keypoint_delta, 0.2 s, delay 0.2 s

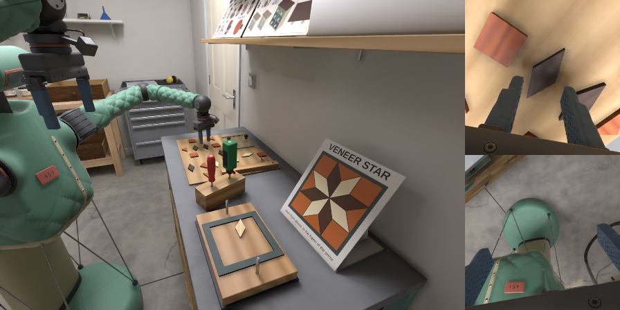R -344 143 472, 0 100 0, -2 0 -100, 110. L -154 503 1165, 0 100 1, -70 1 -71, 41. Camera 553, 0 45 89, 100 0 0

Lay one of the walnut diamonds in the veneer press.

R500500500500500501500500501 L500513500501500501501500501
